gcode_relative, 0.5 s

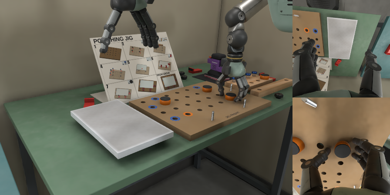R 387 -180 41, 0 -2 -100, -99 -16 1, 64, tips 0 -38 145, 23 36 146, 0 44 146, -23 36 146. L 379 332 300, -1 0 -100, 0 100 0, 126, tips 0 76 145, 23 -74 147, 0 -74 147, -23 -74 147. Base. Camera -186 701 405, 74 -56 -36, -60 -80 0

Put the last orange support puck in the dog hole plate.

T1 G91 G1 X29.9 Y-85.6 Z54.7 A-0.1 B0.0 C-16.6 S58.7
T1 M100 (middle) 0.0 -4.1 -0.2
T2 G91 G1 X-0.1 Y0.0 Z0.0
